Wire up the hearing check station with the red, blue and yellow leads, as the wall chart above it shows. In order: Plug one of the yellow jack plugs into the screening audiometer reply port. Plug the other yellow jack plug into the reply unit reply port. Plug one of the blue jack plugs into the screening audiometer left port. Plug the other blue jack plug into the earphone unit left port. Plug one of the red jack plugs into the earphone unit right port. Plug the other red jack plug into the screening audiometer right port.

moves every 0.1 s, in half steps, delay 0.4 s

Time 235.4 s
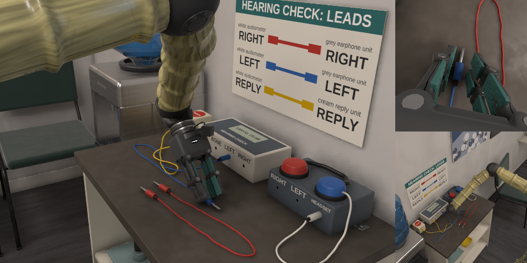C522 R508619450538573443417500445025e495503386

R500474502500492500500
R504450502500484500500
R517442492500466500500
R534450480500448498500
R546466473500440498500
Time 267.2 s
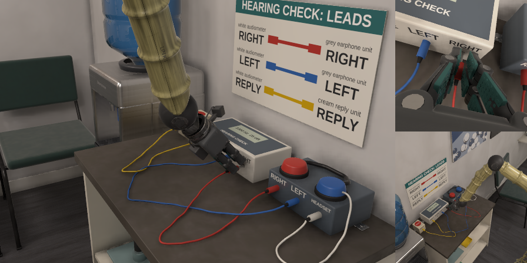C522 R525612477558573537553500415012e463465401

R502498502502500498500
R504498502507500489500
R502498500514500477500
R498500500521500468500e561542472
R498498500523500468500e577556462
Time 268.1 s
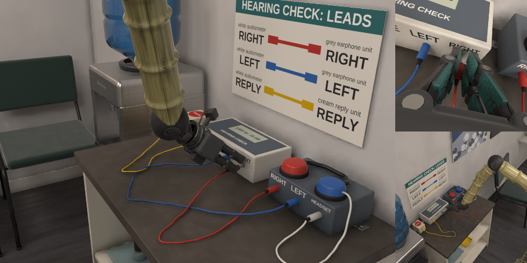C522 R524612477570557543553500415012e475473395

R515496511
R521496514
R530496517
R534498519
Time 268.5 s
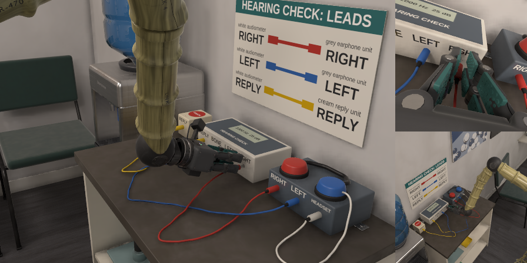C522 R524612477579537549553500415013e482483393

R528498515
hold
hold
R506496503
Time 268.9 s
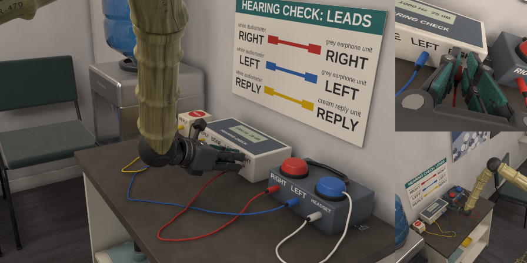C522 R526612478579537549553500415013e483484393

R500496500500500498511
R498496498
R498496498500500500500
hold
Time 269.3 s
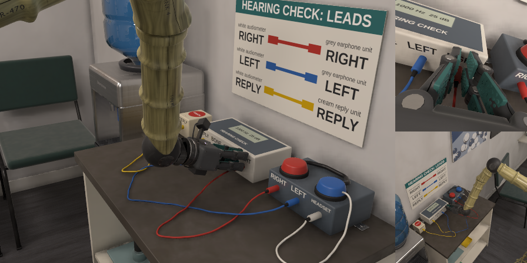C522 R527612479579536549553500415012e483484393

hold
R494504497
R489504493
R491502495
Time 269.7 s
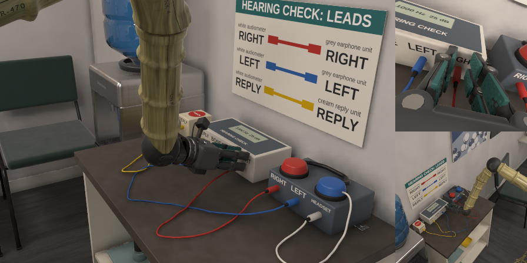C522 R527611479579536549553500415024e483484392

hold
hold
R498500500500500500476
R498498500
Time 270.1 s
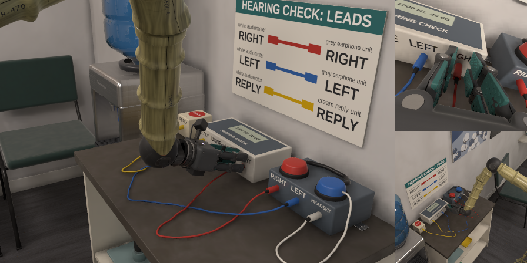C522 R525612478579536549553500415024e483484392

hold
hold
hold
R502498502
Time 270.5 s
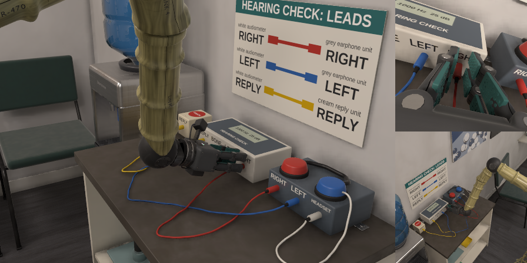C522 R525612478579536549553500415013e483484392

R504498504
R513498509
R517498512
R517498510
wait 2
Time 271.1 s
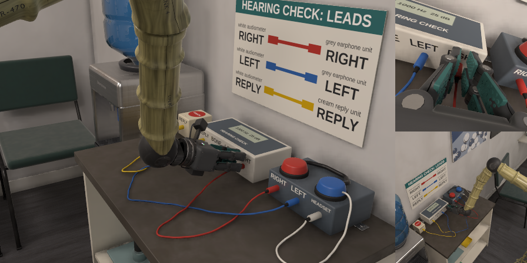C522 R525612478579536549553500415012e483484392

hold
R504498504
R496498498
R494498497
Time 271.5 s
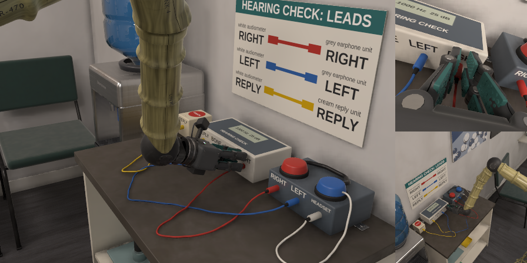C522 R526612478579538549553500415013e484484392

hold
hold
R498498500
hold
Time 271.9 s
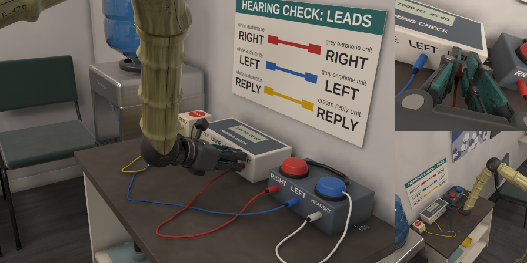C522 R526612478579536550553500415012e484484392

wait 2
R498498498500500500515
hold
R496498498
R498500500
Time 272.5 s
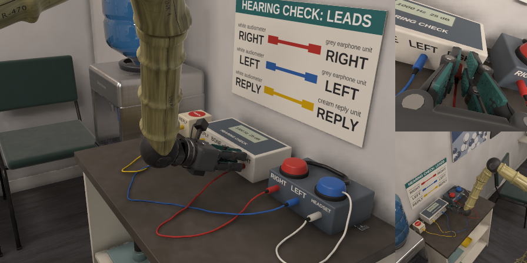C522 R526612478579536549553500415012e484484392

hold
hold
hold
R489480495495500507500
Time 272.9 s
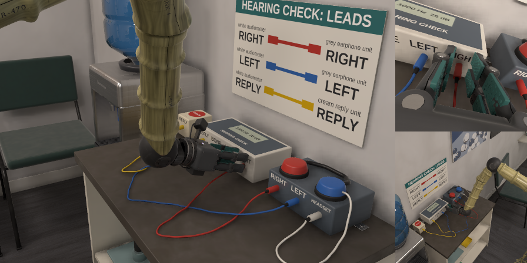C522 R526612478579536549553500415028e484484392

R479460488489500515511
R466436479484500526500e483406453
R455424472479500534527e470384445
R451416471476498539500e454374444
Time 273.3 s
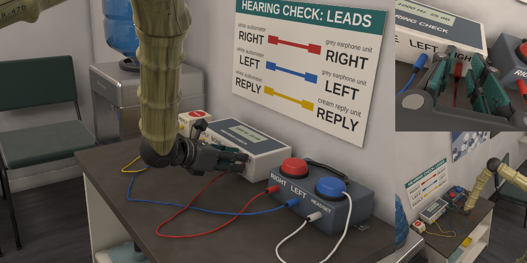C522 R525611478579538549553500415028e483482391

R451420471474498539516e437380454
R457434474477500532500
R468450483484500526500
R483474492491500515500
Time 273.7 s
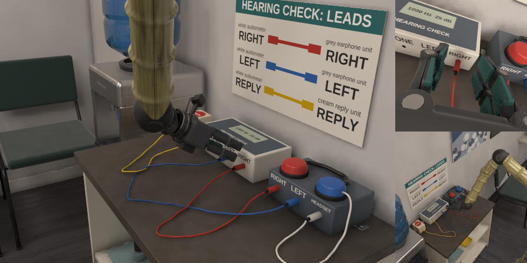C522 R517596473567561542553500415056e478460381

hold
hold
hold
hold
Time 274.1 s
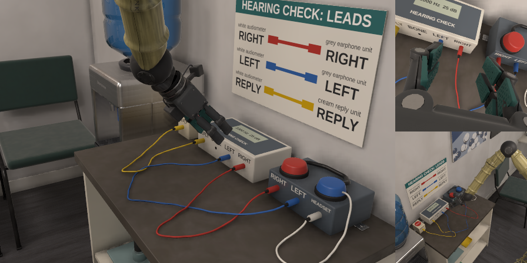C522 R510585469555576535554500416067e467445376

hold
hold
hold
hold
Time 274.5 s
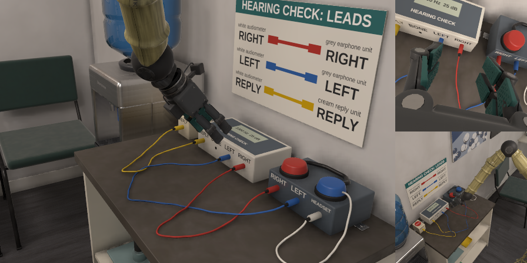C522 R510585469554577534553500415067e467445376

hold
hold
hold
hold
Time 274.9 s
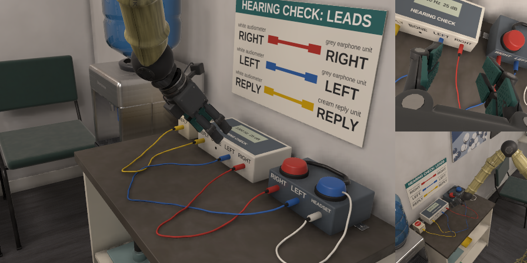C522 R510586469554577534553500415067e467445376

hold
hold
hold
hold
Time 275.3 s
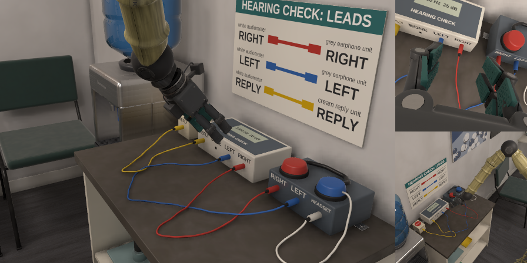C522 R510586469554577534553500415067e467445376

done
